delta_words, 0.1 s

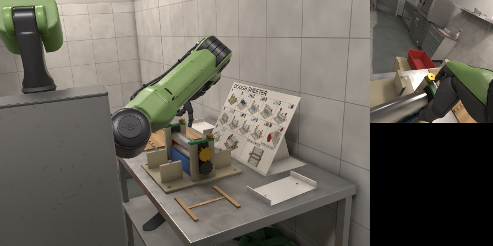R -44 366 1256, -11 99 -3, -91 -9 40, 51, tips 15 4 125, 11 96 124, 6 43 74, -10 40 66. Base. Camera 533, -2 28 96, 100 6 0

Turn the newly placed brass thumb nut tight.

R right 2 down 1 near 9 tipnear 2 ccw 1 tipleft 2 close 4t500500500i504491502m500500500r500500500 B500500500
